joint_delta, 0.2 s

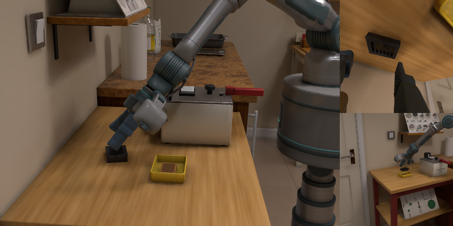R joints -58 59 76 125 -14 -106, 503 663 59, 48 40 -78, -58 81 6, 90. Torso joints 229. Camera -32 1523 473, 38 -87 -31, -91 -41 2

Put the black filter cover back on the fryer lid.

R503516495461508538500
